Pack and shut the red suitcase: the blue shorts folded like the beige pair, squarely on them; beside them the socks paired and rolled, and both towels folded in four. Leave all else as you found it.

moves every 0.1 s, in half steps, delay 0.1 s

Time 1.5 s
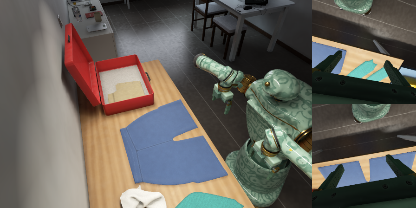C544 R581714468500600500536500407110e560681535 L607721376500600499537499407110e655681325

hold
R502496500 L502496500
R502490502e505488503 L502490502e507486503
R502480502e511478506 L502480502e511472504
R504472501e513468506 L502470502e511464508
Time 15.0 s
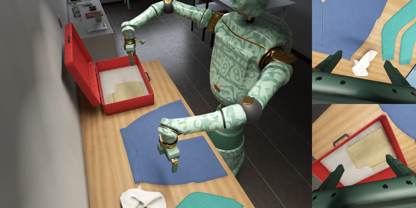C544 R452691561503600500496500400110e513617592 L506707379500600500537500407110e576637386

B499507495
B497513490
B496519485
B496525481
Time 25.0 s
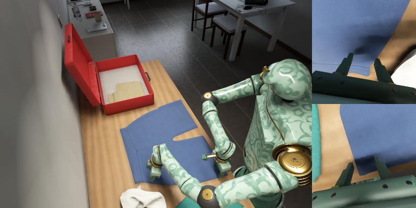C544 R569760394500600501476500597055e564698465 L482760388474597500499500400055e541696333

hold
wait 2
R502498502 L502498502
hold
hold
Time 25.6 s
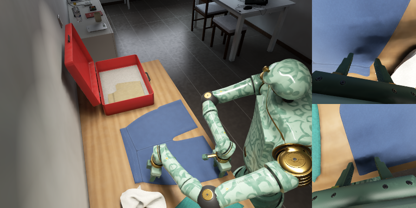C544 R569760394500600500476500597055e564699466 L482760389474597500500500400055e541696332

hold
R500508500 L502506498
R500518500 L501514494
R502522500 L499518492
R502520498 L499516494
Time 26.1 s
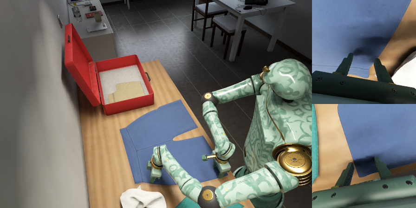C544 R569763394500600500476500597055e564699466 L482763388474597500500500400055e541696332

R502514500 L500514498
R502510500 L502510498
R502510500 L502508500
R502512500 L500508500
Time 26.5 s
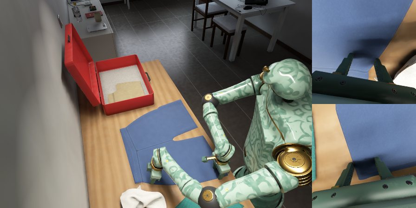C544 R569765394500600500476500597055e565701465 L482765387474597500499500400055e542698332

R502512502498500500500
hold
hold
R502508500
R500506500 L500504500
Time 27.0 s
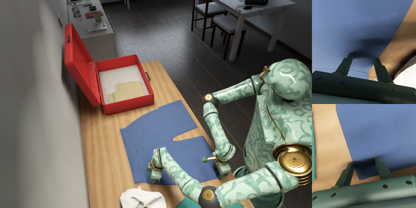C544 R569765394499600501476499597055e565701465 L482765387474597500500500400055e542698333

hold
hold
R500506502498500498496 L500504502500500500496
R501506504498500498490 L501504504500500500490
R501506506
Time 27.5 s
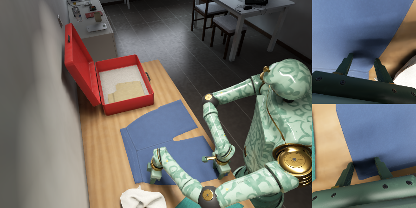C544 R569765394500600501476499597045e565701465 L482765387474597500499499400055e541698333

R501506504498500500496 L501504504502500500490
R501506506 L501504506
R501506506500502498496 L501504506
R499506506 L501504506500500500492
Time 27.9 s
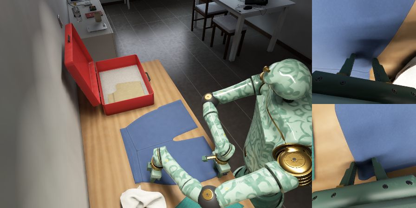C544 R569765395499600500476499597037e565701466 L482765388474597500499500400045e541698334

R499506504498500498495 L501504506500500500490
R499506506 L501504506500500500495
R501506506500500500496 L501504506500500500492
R501506506 L501504506
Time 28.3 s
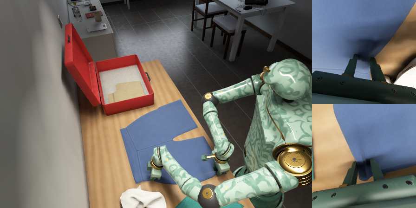C544 R569765396500600500476500597028e565701468 L482765389474597500499500400027e541698334

R501506506500500500495 L501504504500500500496
R499506506 L501504506
R499506506498500498496 L501504504500500500495
R499506506 L501504504
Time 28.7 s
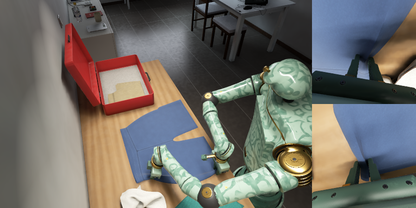C544 R569765397499600500476500597020e565701468 L482765390474596500500500400019e541698335

R501506506500500500495 L501504504500500500495
R499506506 L501504506
R499506506500500500495 L501504504500500500496
R499506508 L501504504
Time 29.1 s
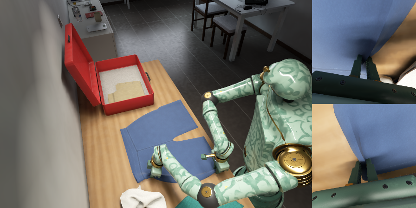C544 R569765398499600500476500597012e565701469 L482765391474596500500500400010e541698336

R499506506500502498496 L501504504500500500497
R499506506 L499504506
R499506506500500500495
R499506508500500500495 L501504506
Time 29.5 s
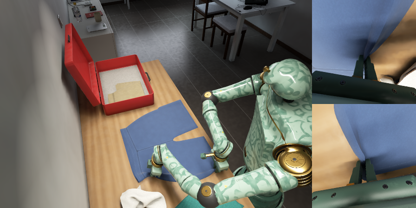C544 R568765398500600500477500597010e565701470 L482765392474596500500500400006e541698337

R501506508500500500495
R501506506500500500495 L501504504
hold
hold
hold
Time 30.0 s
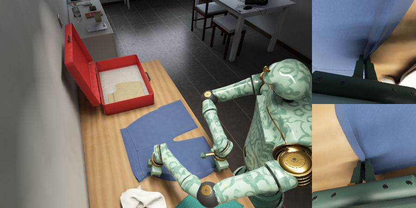C544 R568765399499600499476500597008e565701471 L482765393474596500500500400006e541698337

hold
R497492509 L499492506
R495476517 L496482511
R493466519 L494474513
R496464515 L496472511
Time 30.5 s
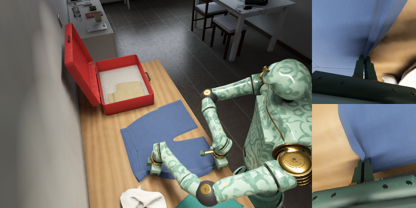C544 R567762401499600499477500597004e565699473 L482763394474597500500500400005e540698338

R494464515 L496472511
R494464515 L496474511
R494464515502500500490 L496474513
R494464515 L496474513
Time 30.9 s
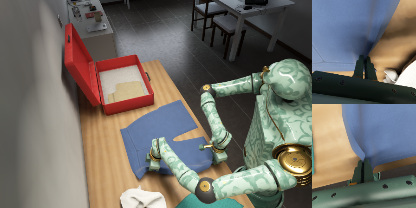C544 R566754404499600499476501597004e563694477 L481758396474597500500500400005e539695340

R495464517 L496474511
R494464515 L495474509
R494464515 L496472511
R494464515 L496472513
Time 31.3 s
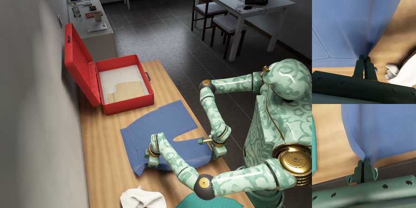C544 R565747408499600500477500597004e562689480 L479752399474596500500500400005e538692342

R494464515 L496474513
R495464517 L496474511
R495464517 L495472509e494480511
R494468513 L496476511e496480511
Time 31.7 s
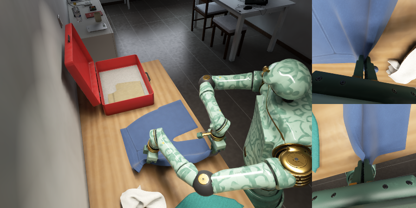C544 R563739411499600500477500597004e562683483 L478746401474596500500500400005e537690344

R497480509 L497484509
L500494502
hold
hold
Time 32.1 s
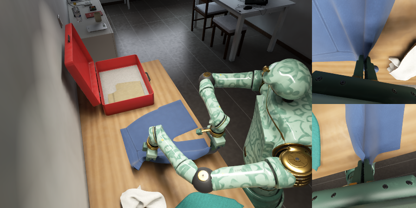C544 R562735413500600500476500597004e562680485 L478744403474596500500500400005e537687346

hold
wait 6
B501498501
B504490505
B508478511
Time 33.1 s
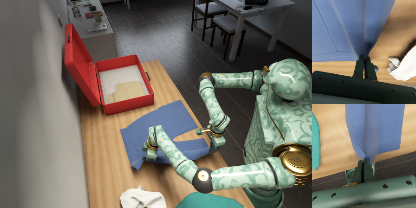C544 R562735413500600500476500597004e562680486 L478744402474596500500500400005e537687346

B512466516
B515457521
R500498502 B518449525
B521444528
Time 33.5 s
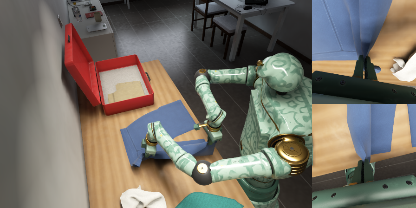C544 R560735423500600500472500596004e556680496 L476744409474596499504500400005e537687355

B522441530
B523439530
B522441529
B520446527
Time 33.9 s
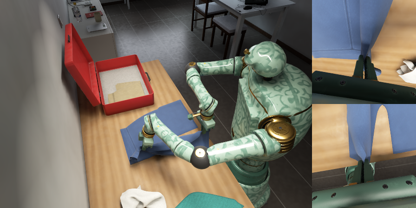C544 R554735442500600500464500593004e543680514 L471744421474596497513500401005e537687373

B517452524
B514461519
B510472513
B506483508
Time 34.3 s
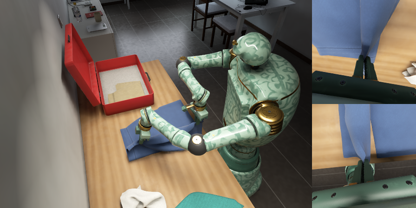C544 R547735458500600500457500590004e532680528 L467744430474596494520500402005e536687387

hold
hold
hold
hold
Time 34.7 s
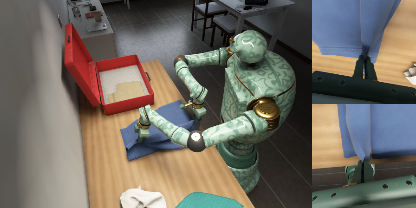C544 R546735460500600500456500590004e530680531 L466744432474596494521500402005e536687390

hold
hold
hold
hold
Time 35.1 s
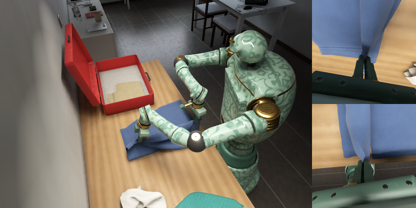C544 R546735461500600500456500590004e530680531 L466744432474596494521500402005e536687390

hold
hold
hold
hold
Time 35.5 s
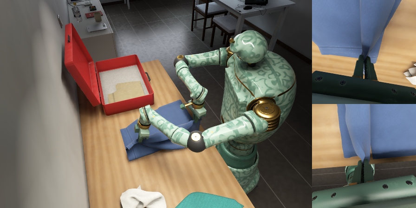C544 R546735460500600500456500590004e530680531 L466744432474596494521500402005e536687389

hold
hold
hold
hold
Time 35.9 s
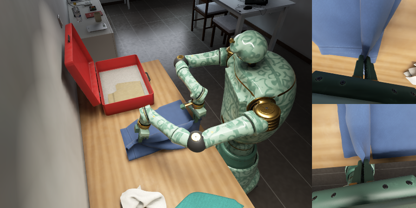C544 R546735460500600500456500590004e530680531 L466744432474596494521500402005e536687389

hold
R502482498 L502494500
R503466495 L502488500
R503460495 L504486499
R503460495 L504488499
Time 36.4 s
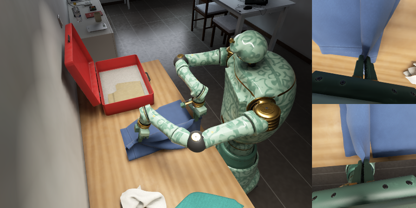C544 R546731460500600500456500590004e530678530 L466742432474596494521500402005e536686389

R503460495 L502488500
R503460495 L502486502
R503460495 L502486502
R503460495 L502486500
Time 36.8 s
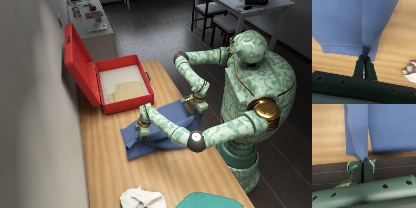C544 R547722459500600500456500590004e529673529 L466740432474596494521500402005e535685388

R503460495 L504488499
R503462495 L504488499
R504478497
R502492498
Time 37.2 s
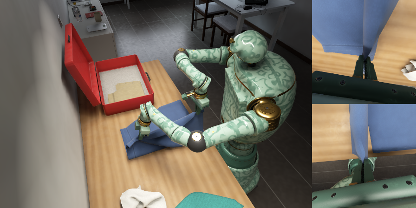C544 R547714458500600500456500590004e529667528 L467738432474596494521500402005e535684388

hold
hold
hold
R502498502
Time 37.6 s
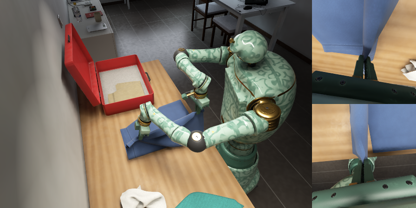C544 R547714458500600500456500590004e529667527 L467738432474597494521500402005e535684388

hold
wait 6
B500499500
B502494502
L500498502 B505482505
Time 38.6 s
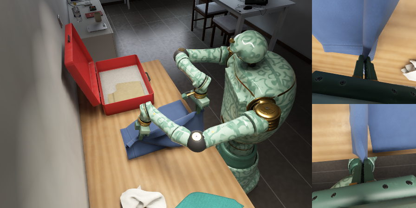C544 R547714458500600500456500590004e529667528 L467738432474597494521500402005e535684388

B508468508
B511456511
B513449514
B514444516
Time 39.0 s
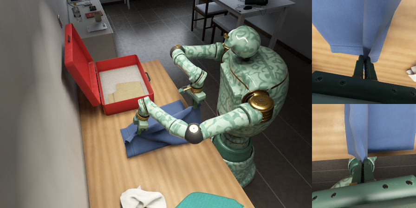C544 R543714471500600500454500589004e524667538 L464738443475596494524500403005e534684398

B515444515
B514449514
B511458511
B507470508
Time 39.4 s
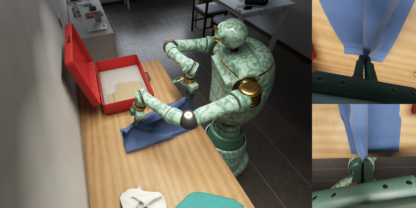C544 R536714490500600499450500586004e515667556 L458738459475597492528500404005e530684417

B504484504
hold
hold
hold
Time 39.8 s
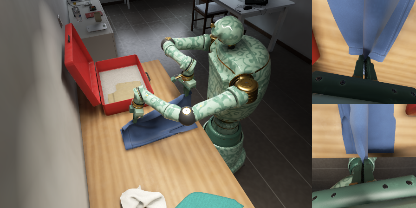C544 R535714495500600500449500586004e511667563 L457738462475597492529500404005e529684424

hold
hold
hold
hold
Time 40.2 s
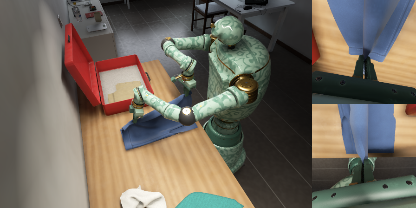C544 R535714495500600500449500586004e511667563 L457738462475597492529500404005e529684424

hold
hold
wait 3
R499512508496500499500 L501504504498500500500
R497526517493502497500 L501512506496498501500
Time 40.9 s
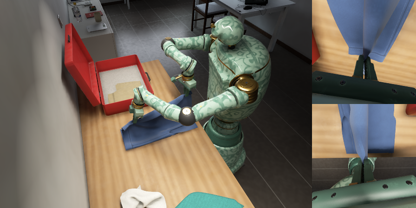C544 R535714495500600499449500586004e511667562 L457738462475596492529500404005e529684424

R495532521491504495500 L499516508494498501500
R497530519491502495500 L499514508494498501500
R497530517489502496500 L501514506494498499500
R497530519489502496500 L501514506494498499500
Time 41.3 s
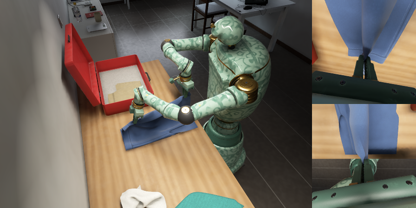C544 R534721499503600493450508587004e511674570 L456741464475596488531496405005e528685427

R497532521491502495500 L499514506494498501500
R497532519491502495500 L499514506494496501500
R497530517489502496500 L501514506
R497530519489504496500 L501514506496498501500
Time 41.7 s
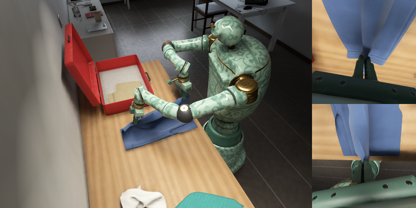C544 R532728503506599486452516587004e512681579 L456745465476596483533492406005e527686431

R495530519491504495500 L499514508494498501500
R495530519491502495500 L499514508494498499500
R495530519491502495500 L499514506494498499500
R497530519489502496500 L501514506494498501500
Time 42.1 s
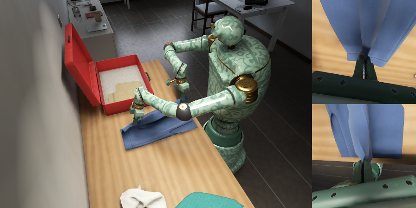C544 R531735507509597479455523586004e515688589 L456748467477595479534488407005e527688434

R497530519489502496500 L501514506494498501500
R497530519491504495500 L501514508496498501500
R495530519491504495500 L499514506496498501500
R495528517491502497500 L499512506494498501500
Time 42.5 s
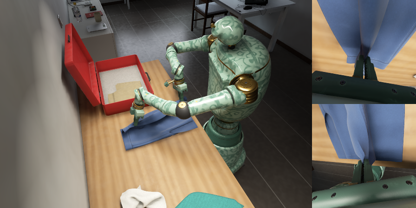C544 R530742511512595472458531585004e520694598 L456751468477594476535485408005e526689439

R498516511494502499500 L501506504
hold
hold
hold
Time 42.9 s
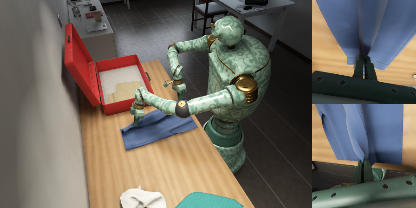C544 R529745513512594468459534585004e524697602 L456753469477593473536483408005e526690441

hold
hold
R502500500
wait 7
R502496498
R506482487504500501500 L503494493
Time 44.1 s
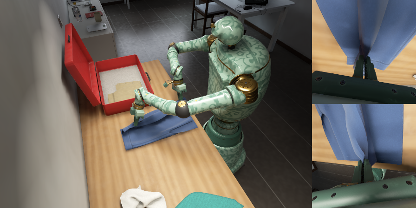C544 R529745513512594468459534585004e523697602 L456753469477593473536483408005e526690441

R510468474507502503500 L504488487
R511462466509502503500 L505486483502500500500
R513462466509500503500 L506486485
R513462468509500503500 L506484487
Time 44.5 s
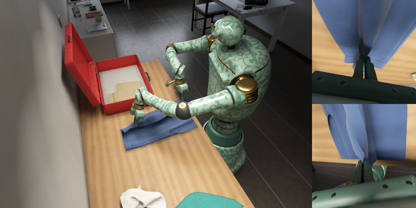C544 R531739507511596473459529587004e519694595 L457751466477594474536483408005e526689438

R513460468509502503500 L506484485502498500500
R513460466509502503500 L506484485
R513462466509502503500 L506486485502500502500
R511462468509502503500 L506486485
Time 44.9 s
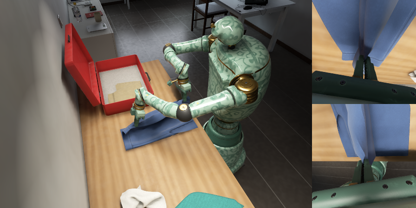C544 R534730500508597479460522589004e514688583 L458747463477594475537485408005e527688433

R513460468509502503500 L506486485
R513460468509500503500 L506484485
R513462468509500503500 L506484485502500500500
R513466466 L505484483
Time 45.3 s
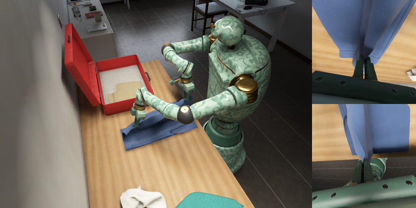C544 R536722493506599485460516590004e511680570 L459744460476594476537486408005e528687429

R514470463 L507484479
R514474463 L509482478
R514474463 L509482478
R514474463 L509484478
